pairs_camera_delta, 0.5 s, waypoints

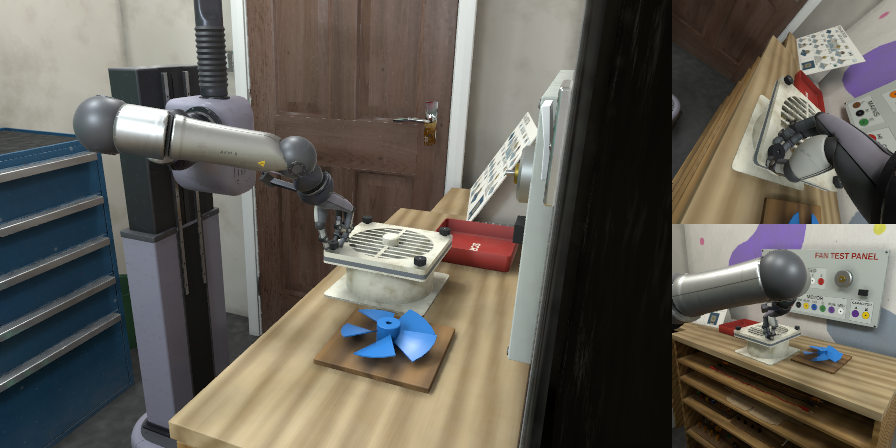R -7 34 980, -1 95 32, 73 -21 65, 15, tips 13 26 104, 20 53 105, 5 53 105, -8 35 48. Base. Camera 463, 0 -94 -33

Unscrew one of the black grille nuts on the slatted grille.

position x=+1 y=+0 z=+0 rotation rx=+0.6 ry=-62.3 rz=-21.7 grip=-14 thumb thumb_x=-1 thumb_y=+11 thumb_z=-4 index index_x=-1 index_y=-5 index_z=-2 middle middle_x=+0 middle_y=-6 middle_z=-2 ring ring_x=+0 ring_y=+0 ring_z=+0 | base forward=+0 left=+0 turn_left=+0.0
